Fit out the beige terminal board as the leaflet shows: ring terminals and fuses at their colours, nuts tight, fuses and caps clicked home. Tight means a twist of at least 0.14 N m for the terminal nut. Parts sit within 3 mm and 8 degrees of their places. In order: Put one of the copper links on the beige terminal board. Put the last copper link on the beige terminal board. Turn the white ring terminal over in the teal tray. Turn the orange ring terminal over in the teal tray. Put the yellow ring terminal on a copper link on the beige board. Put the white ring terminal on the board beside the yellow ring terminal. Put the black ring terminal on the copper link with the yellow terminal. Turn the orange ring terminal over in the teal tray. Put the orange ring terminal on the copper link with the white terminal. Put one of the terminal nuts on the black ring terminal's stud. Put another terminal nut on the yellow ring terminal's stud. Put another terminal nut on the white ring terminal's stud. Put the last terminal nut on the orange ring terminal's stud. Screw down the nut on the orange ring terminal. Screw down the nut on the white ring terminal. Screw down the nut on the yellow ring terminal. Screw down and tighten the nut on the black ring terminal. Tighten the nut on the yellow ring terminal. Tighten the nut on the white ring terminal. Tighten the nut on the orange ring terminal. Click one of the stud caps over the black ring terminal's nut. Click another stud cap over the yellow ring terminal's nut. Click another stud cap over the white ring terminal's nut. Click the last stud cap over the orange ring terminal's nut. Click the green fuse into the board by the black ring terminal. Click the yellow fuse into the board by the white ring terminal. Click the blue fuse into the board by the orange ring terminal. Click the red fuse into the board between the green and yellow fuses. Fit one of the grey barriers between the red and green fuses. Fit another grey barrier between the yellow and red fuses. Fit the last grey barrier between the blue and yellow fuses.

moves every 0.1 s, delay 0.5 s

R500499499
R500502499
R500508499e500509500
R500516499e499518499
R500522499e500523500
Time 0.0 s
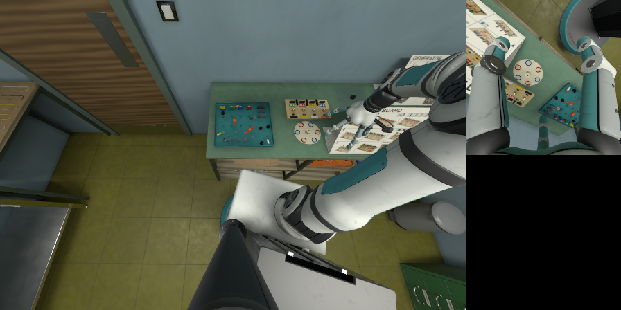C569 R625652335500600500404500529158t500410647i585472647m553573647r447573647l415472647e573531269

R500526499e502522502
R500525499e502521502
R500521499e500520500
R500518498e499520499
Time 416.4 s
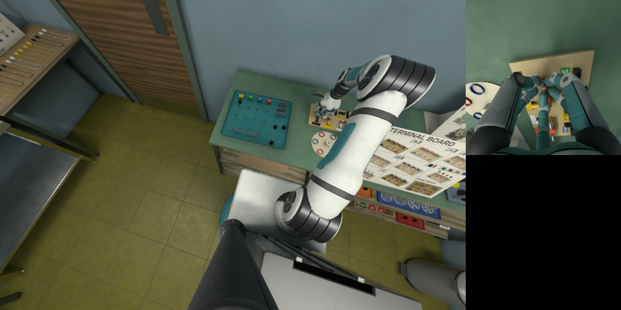C569 R631693384501600500596500528020t500482647i517494646m510514647r490515646l483495646e591569312

R500499499500447500500
R500499499500447500500
R500499499500447500500
R500499499500447500500
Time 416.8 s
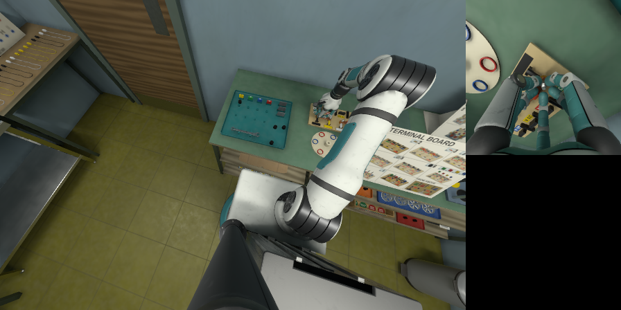C569 R631693384501600500548500588020t500482647i517494646m510514647r490515646l483495646e591569312

R500499499500447500500
R500499499500447500500
R500499499500447500500
R500499499500447500500
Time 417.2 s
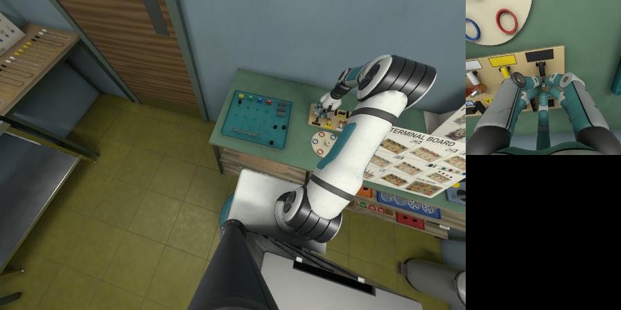C569 R631693384500600500472500596020t500482647i517494646m510514647r490515646l483495646e591569312

R500499499501447500500
R500500499501448500500
R500502499500463500500
R500505499500484500500
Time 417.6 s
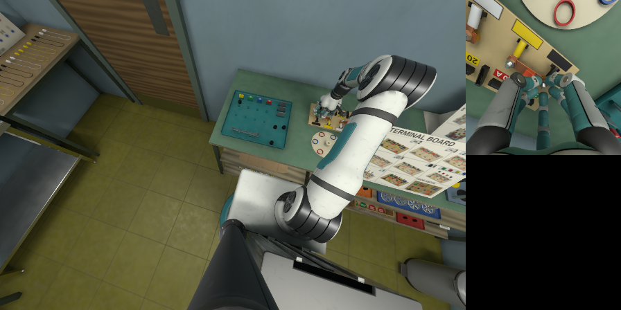C569 R631693384500600500412500547020t500482647i517494646m510514647r490515646l483495646e591569312

R500505499
R500502499
hold
hold
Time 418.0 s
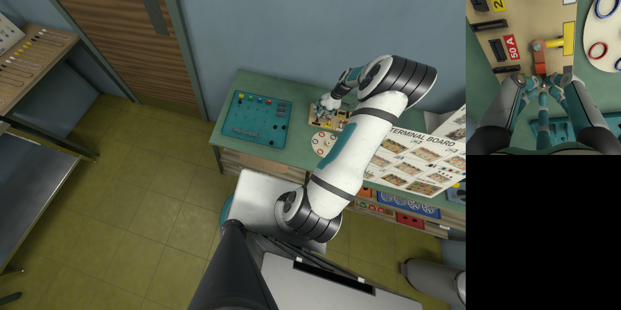C569 R631693384499600501404500471020t500482647i517494646m510514647r490515646l483495646e591569312

hold
Rt500503500i498500500m498498500r501498500l502500500
Rt500506500i496501500m497496500r502496500l504501500
Rm497496500r503496500
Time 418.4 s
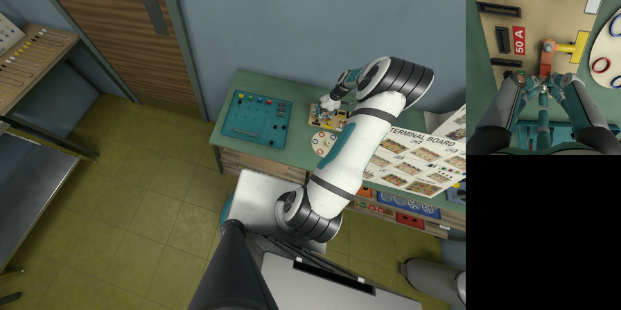C569 R631695384499600500409500458020t500482647i517495646m510514647r490515646l483495646e592571312

Rt500506500i496502500m497495500r503496500l505502500
Rt500501499i496502500m497495499r503496500l505502500
Rt500500499i495502500m499499499r500500499l505502500
Ri495502500r500500499l500500499
Rt500504499i497501498m497496498r503496498l504501498
R500500499500506500500t500504498i496501497l505502497
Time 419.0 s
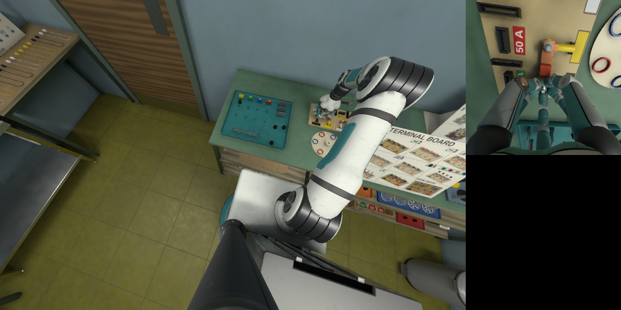C569 R631695384499600501409500458012t500487647i514495646m508511647r491512647l486495647e592571312

R499500499500526500500i497501497m497495498
R500500499500544500500r503496498
R500501499500552500500t500503499m496496497l505501498
R500501499500554500500
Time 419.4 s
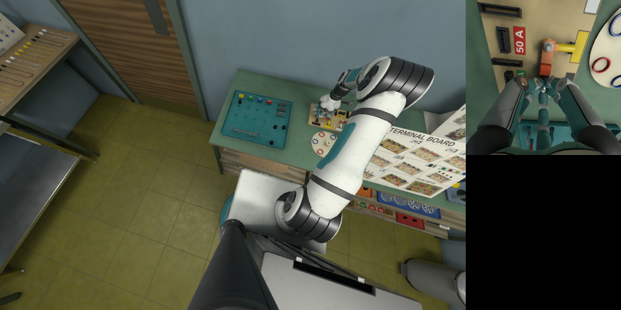C569 R631695384499600501409500458011t500487647i511496648m508511647r492511647l487496648e592570312

R500500499500554500500
R500501499500553500500
R500501499500553500500
R500501498500554500500
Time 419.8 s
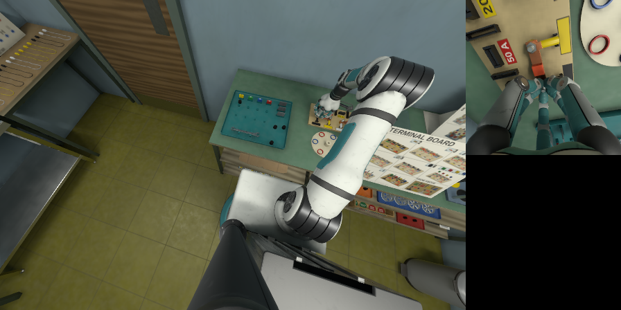C569 R631695384500600501400500501009t500488646i511496647m508510647r493510647l488496647e592570312

R500501498500554500500
R500501499500554500500
R500501499500554501500
R500500498500554501500
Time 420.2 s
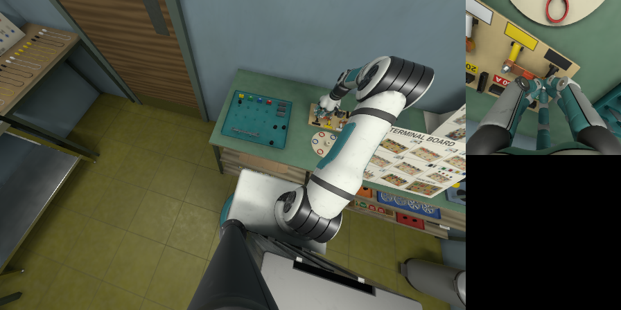C569 R631695384501600501430500572008t500488647i512496647m508510647r493510647l488496647e591570312

R500501498500553500500
R500501499500553500500i498501499r502495498l505500498
R500501499500554500500
R500501498500554500500
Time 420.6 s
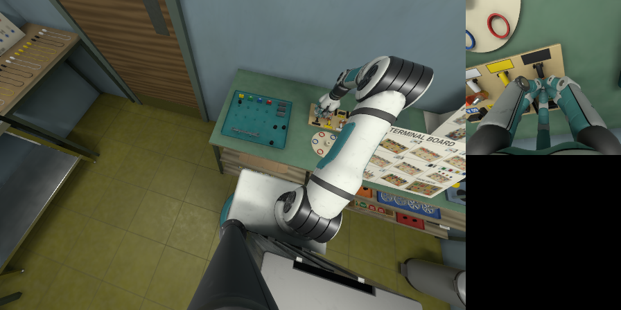C569 R631695384501600500502500600008t500488647i511496647m507509647r493510647l488496647e591570313

R500501498500554500500
R500501499500553501500
R500501499500553501500
R500501498500554500500
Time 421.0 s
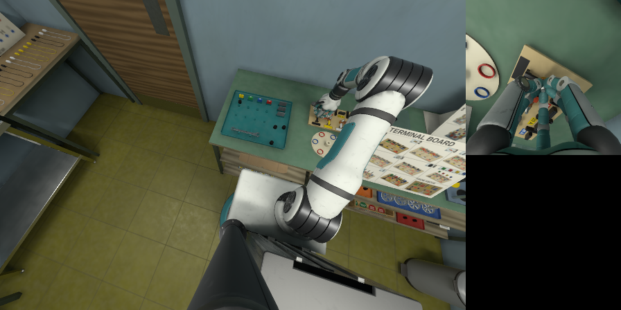C569 R631695384501600500572500569008t500488647i511496647m507509647r493510647l488496647e591570313

R500501498500554500500
R500501499500554500500
R500501499500554500500
R500501499500554500500
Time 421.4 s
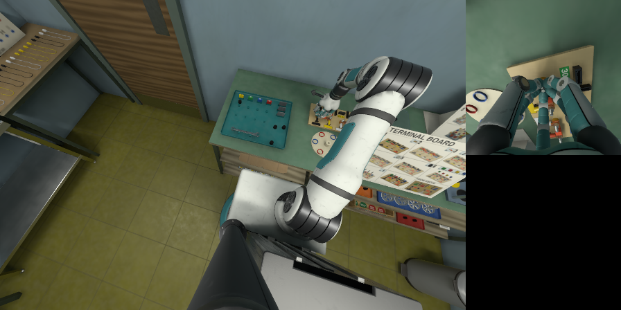C569 R631695384500600499600500497007t500488647i512496647m507509647r494509647l489496647e591571313

R500502499500554500500i498501499m497499499r499497499
R500502499500553500500
R500502499500551500500
R500501499500534500500
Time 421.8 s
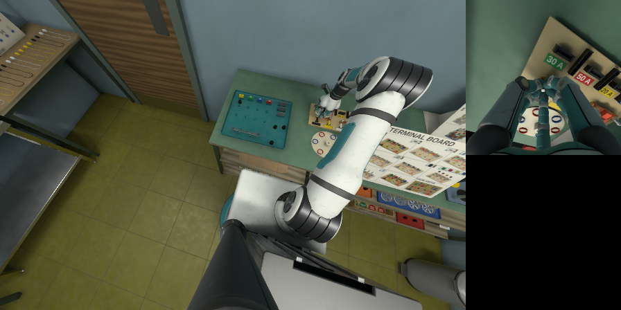C569 R631695384500600499568500427005t500489647i511496646m506508646r495509647l490496647e592571313

R500501499500514500500
hold
hold
R500502499r499498499l502498499
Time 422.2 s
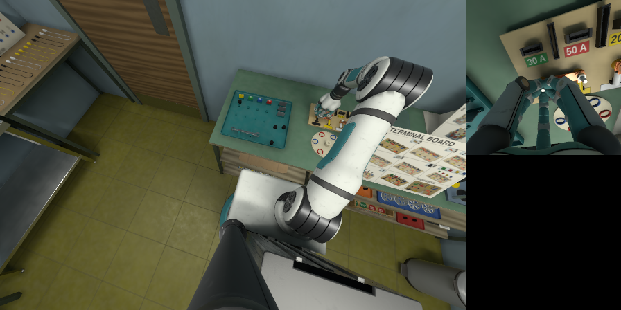C569 R631695384499600500497500400005t500489647i510496646m506508646r495508646l490498647e592571313

Rt500501500i499501500m499500500r500499500l501499500
Rt500499500i501500500m501500500r500501500l499500500
Rm501501500
Rt500499500i501500500r499501500l499499500
Rt500498500i502500500m501501500r498501500l499499500
Rt500496500i503499500m502503500r497502500l497498500
Rt500493500i505499500m504506500r495506500l493496500
Rt500493500m504506500r494506500l492496501
Rt500497500m502504500r496504500
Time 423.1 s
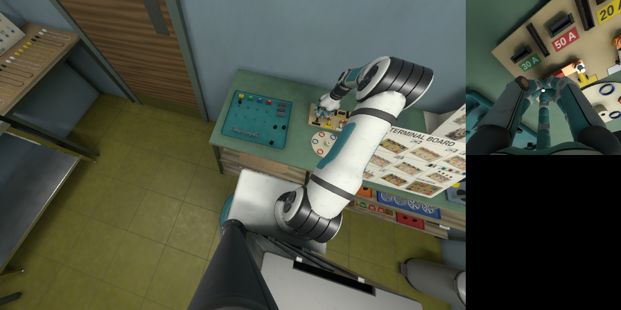C569 R631695384499600500476500403006t500488647i511495646m507508646r495509646l489498646e592571313

Rr499501501l498499501
Rt500501500i503500501l501500500
Rt500501500i503500501
hold
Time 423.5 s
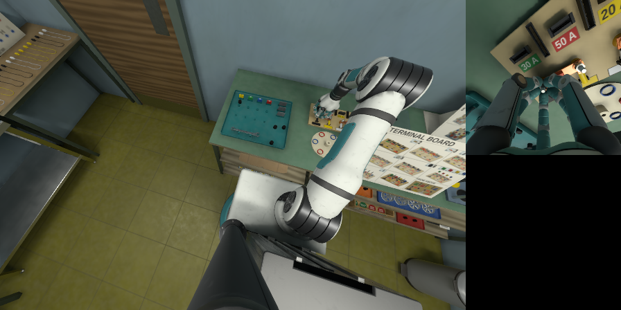C569 R630695384499600500476500403016t500483647i515495646m510512646r492513646l485496646e592571313

Ri504500501
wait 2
R500489499i504500502
R500480499
R500477499i501500501
R500481499i498500500
R500488499i498500499
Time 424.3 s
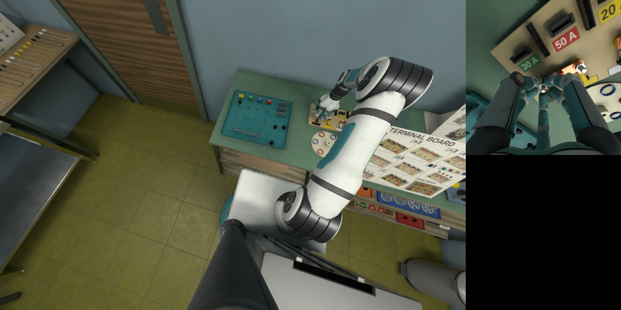C569 R630695384499600500476500403021t500482647i516495646m511515646r489515647l483495647e592571313

hold
hold
hold
Rt500497502i505498502m502503502r498503501l495498502
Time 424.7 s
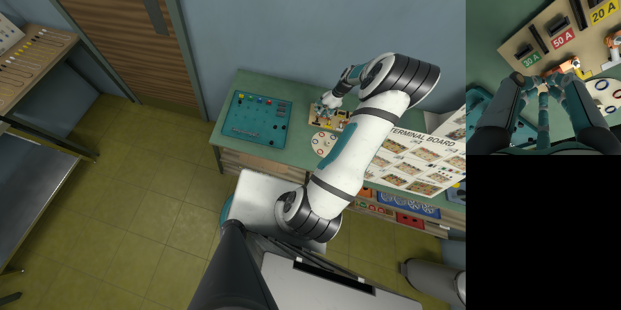C569 R630689384499600500476500403021t500482647i519495648m511515646r489515647l483495647e591567311

Rt500479506i525492507m512516506r488517505l475492507
Rt500454506i563479502m527537506r473537506l437479502
Rt500441500i578474489m536549500r464549500l422475488
Rt500450494i569477477m531543495r469543495l437479481
Rt500471493m519526493r481526493l465488483
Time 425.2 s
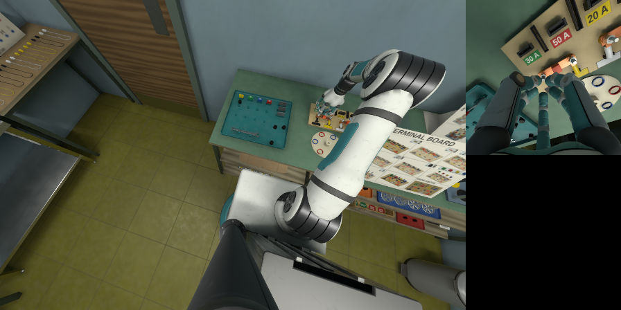C569 R630686384499600500476500403021t500482647i517495647m511515646r489515647l483495647e590566310

Rl487496492
Ri508498493l489497492
Rl491497493
hold
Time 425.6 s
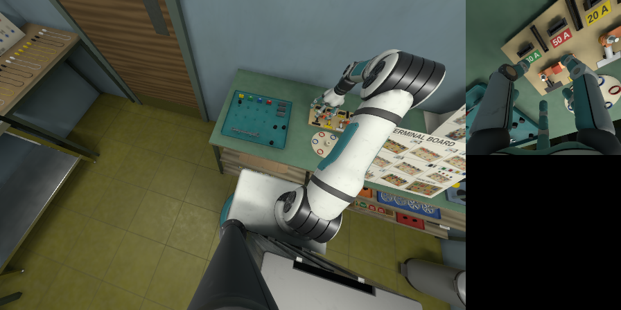C569 R630686384499600500476500403102t500439654i571477653m534547654r466547654l429477652e590566310

R500497499500491500500t500508500m498498500r502497500
R500493499501476500500t500512500m496495500r504495500
R500490499501463500500t500512500m494492500r505493500
R500490499500456500500t500509500m494492500r506492500
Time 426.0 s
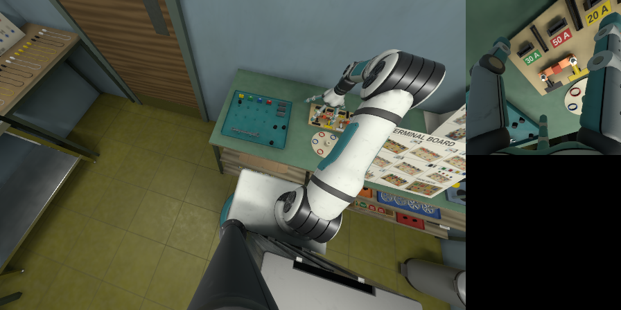C569 R630686384499600500476500403158t500410647i611464631m553572647r448572647l394466635e590566310

R500492499500452500500t500506500m494491500r506491500
R500495499501451500500t500504500m494491500r506491500
R500498499501451500500t500504500m494491500r506492500
R501501499500451500500t500505500m494491500r506492500
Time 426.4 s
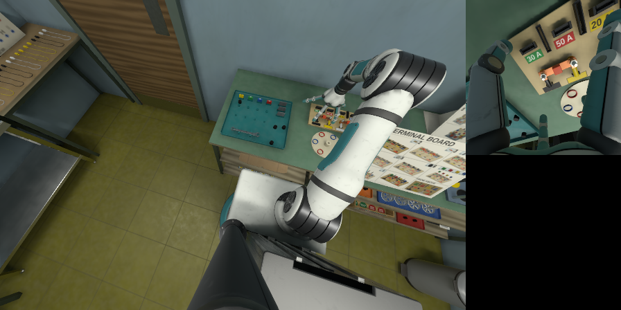C569 R630685384499600500492500400154t500417647i613464629m551570647r450569647l389464631e590565309

R500502499500451500500t500506500m493491500r506491500
R500503499501451500500t500507500m493491500r506491500
R500503499501451500500t500508500m493491500r506491500
R500504499500451500500t500508500m493491500r507491500
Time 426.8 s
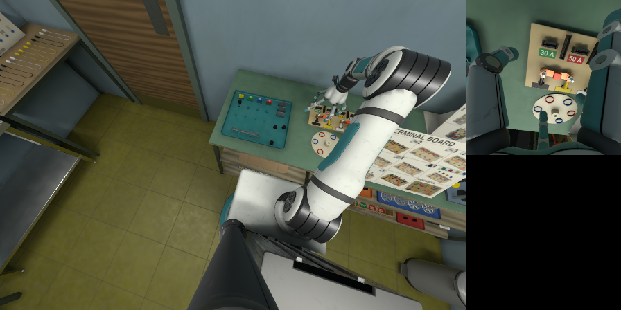C569 R630682384499600500558501418130t500427647i613464629m543559647r457559647l389464631e589564309

R500503499500450500500t500508500m493491500r507491500
R500503499500450500500t500508500m493491497r507491498
R500504499500451500500t500508500m493490493r507491494
R500504499500451500500t500509499m493490489r507490490
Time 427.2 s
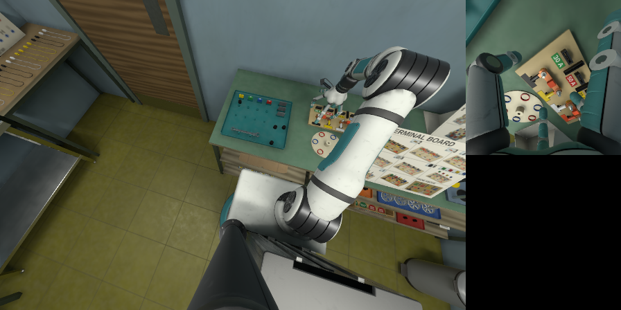C569 R630683384499600500598501478108t500434647i613464629m535548647r464549647l389464631e590564309

R500503499501451500500t500510499m494491489r506491489
R500503499501451500500t500511495m494492492r506492491
R500503499500451500500t500511491m494492496r506492495
R500503499500451500500t500511489m494492499r506492498
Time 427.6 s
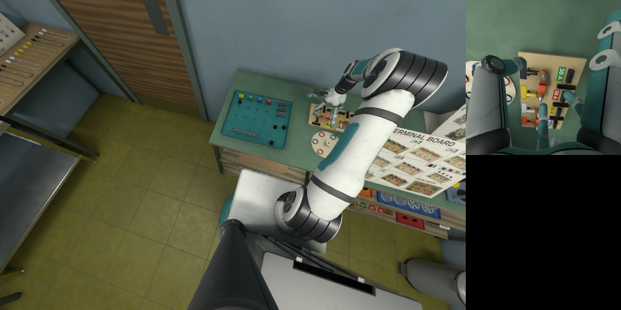C569 R631685384499600500586501550084t500444647i613464629m527538646r472538647l389464631e590565310

R500502499500457500500t500510491m497495500r506492500
R500502499500466500500t500510495m497496500r503496500
R500501499500478500500t500508498m497496500r503496500
Rt500507499r502497499
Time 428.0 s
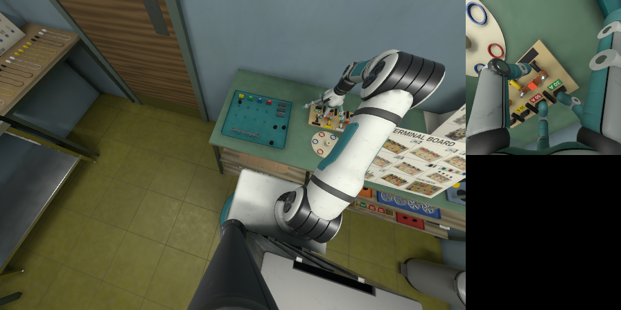C569 R631687384499600500531500595056t500456645i613464629m519526634r481527635l389464631e590566310

Rt500505499
Rt500506500
Rt500502499m499498499r501498499l499500499
Rt500501500m500500499r500499500
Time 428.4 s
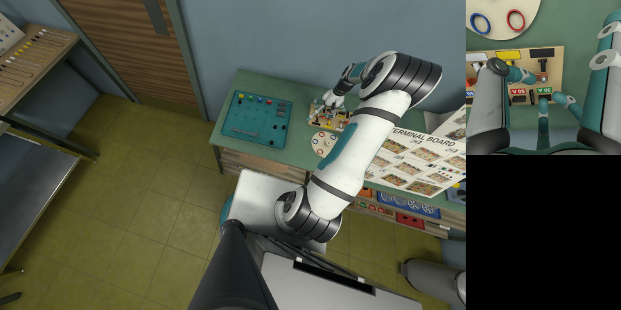C569 R631688384500600500468500595034t500470634i613464629m514518633r487518633l389464631e590567311

Rt500501499m500500499
Rt500502500m500501500r500501500l497499497
Rr500501500
hold
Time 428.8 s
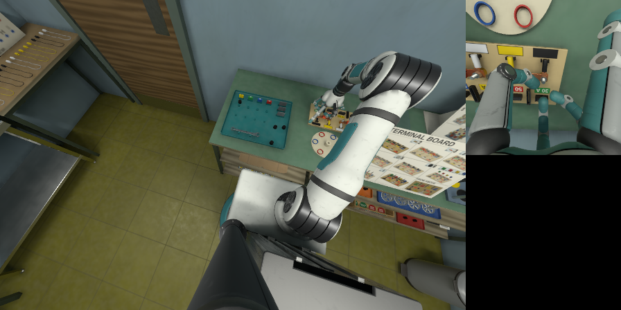C569 R631688384500600499461500592024t500478633i613464629m511515633r489516633l389464631e590567311

hold
R499509499
R499518499501499499500
R499519499
R500514499
R500512499
R500511499
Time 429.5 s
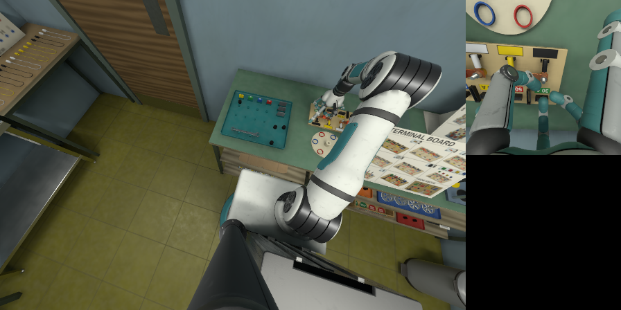C569 R631688384500600499461500592022t500481632i613464629m511515632r489515632l388464630e590567311

R500506499
hold
hold
hold
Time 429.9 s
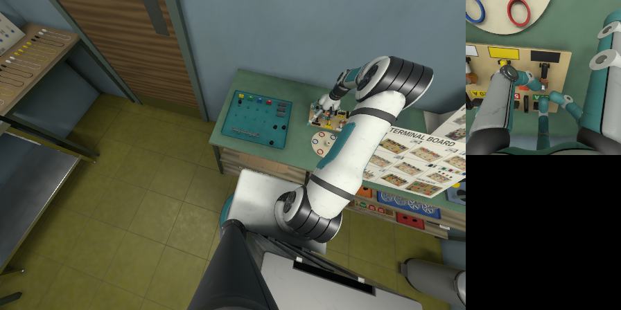C569 R630696384500600500460500592022t500481632i613464629m511515632r489515632l388464630e591571313

hold
Rt500503500m498497500r502497500l499500499
Rt500504500m498496500r503496500
Rt500504500m498496500
Rt500504500m497496500r503496500
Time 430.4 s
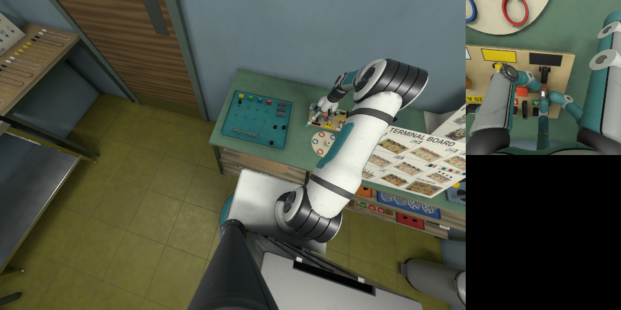C569 R630699384501600500460500592022t500481632i613464629m511515632r489515632l388464630e592573314

Rt500504500m497496500r503496500
Rt500504501m497496500r500500499
Rt500503498i499500500m498497497r502497497
R500500499t500511490i497501502m493491490r507490490l501500500
Rt500517482i495501505m489486483r511484484l503501503
Rt500515486i494502505m490488487r510487488l506502505
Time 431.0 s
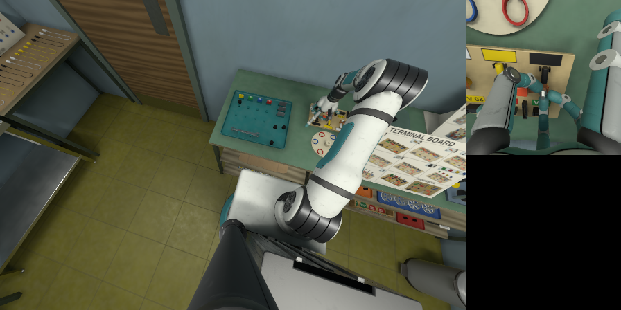C569 R630699384501600500460500592013t500486632i613464629m508511633r492512633l389464631e592573314

Rt500514488i494502504m491489489r509488490l506502504
Rt500515487i494502504m491488488r509487489l505502504
Rt500516484i494502504m490486485r511486486l506502504
Rt500518482i493502504m489485484r511485485l506502504
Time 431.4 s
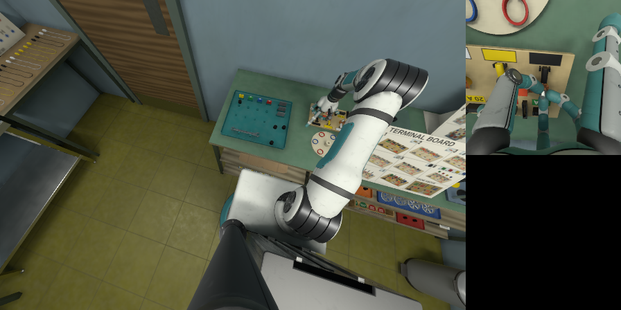C569 R630699384501600500460500592009t500488632i609465633m507510632r492511632l391465633e592573314

R500500499500504500500i493502504m488485483r512484484l504501503
R500500499500511500500t500519481i494502504l504501503
R500500499500516501500i494502503
R500500499500518501500l499499499
R500500499500519500500
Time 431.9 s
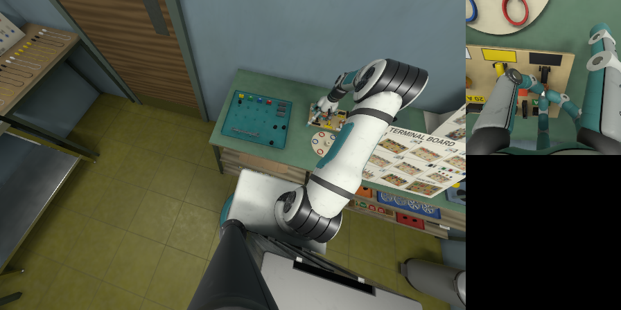C569 R630699384501600500460500592009t500488632i601467639m507510632r492510632l398467638e592573314

R500500499500519500500
R500500499500518500500i499500501m487485482
R500500499500518500500
R500500499500518500500
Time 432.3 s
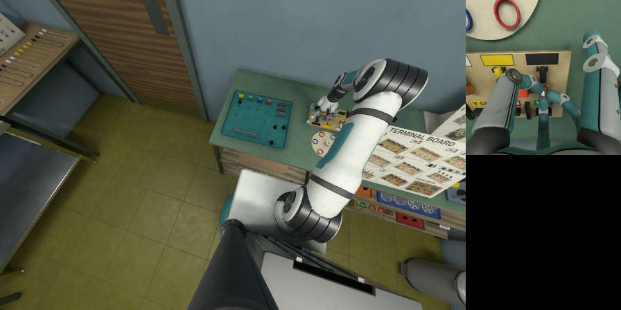C569 R630699384500600500473500596009t500488632i593470643m508510632r493511632l403468642e592573314

R499500499500518500500
R499500499500518500500
R499500499500519500500t500519480m484486482r508483485
R499500499500519500500
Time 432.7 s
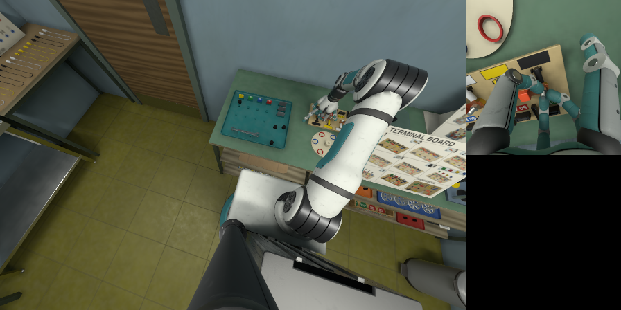C569 R630699384500600500500500600009t500488632i590471645m509509632r494511632l404468642e592573314

R500500499500518500500
R500500499500518500500
R500500499500518500500
R499500499500514500500
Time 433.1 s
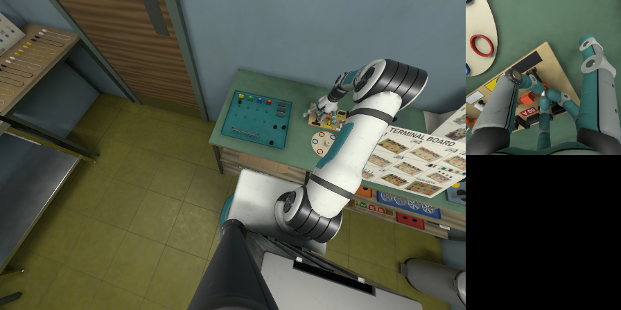C569 R630699384500600500527500596009t500488632i589471645m509509632r495511632l404468642e592573314

R499500499501508500500
hold
hold
Rt500515485m488489487r506487489
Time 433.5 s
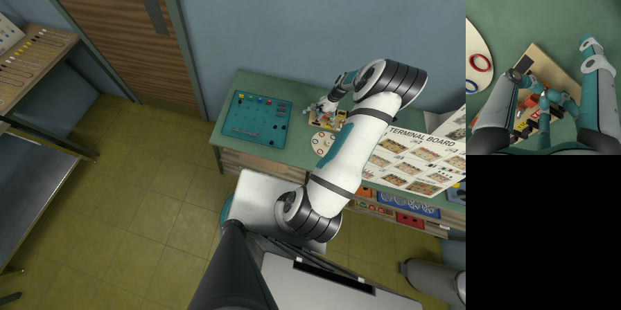C569 R631699384500600500551500586009t500488632i589471645m509509632r495511632l404468642e592573314

Rt500506496m495496496r502495497l499500499
Rt500499500m500500501r500500501l499500500
Rm500501500r500501500l499500500
Rt500499500m501501500r499501500
